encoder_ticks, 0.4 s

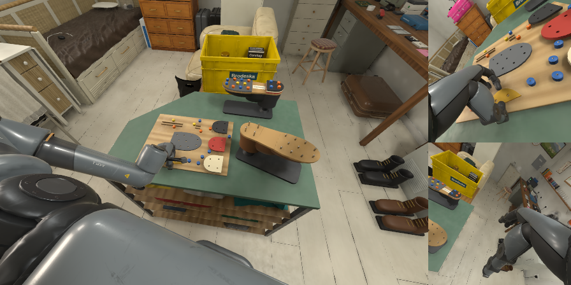R joints 61 91 -13 111 92 -100 38, 505 -335 1282, 0 0 -100, 100 0 0, 96, tips 17 -13 122, 29 106 123, 6 107 125, -18 107 121. L joints 34 93 -92 132 0 -59 124, 402 333 749, 1 0 -100, -87 -49 -1, 15, tips 18 -24 108, 26 -66 109, 6 -45 65, -13 -42 58. Torso joints 619. Base. Head 21 53. Camera 120 27 1366, 57 22 -79, 36 -93 0
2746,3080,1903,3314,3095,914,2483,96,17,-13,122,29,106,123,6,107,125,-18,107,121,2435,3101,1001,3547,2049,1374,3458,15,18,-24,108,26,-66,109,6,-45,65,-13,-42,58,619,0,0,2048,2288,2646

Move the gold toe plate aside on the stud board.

2746,3079,1903,3313,3095,914,2483,96,17,-13,122,29,106,124,6,107,125,-18,107,121,2435,3100,1001,3547,2050,1374,3458,19,18,-21,108,26,-69,109,6,-45,65,-13,-42,58,619,0,0,2048,2288,2646
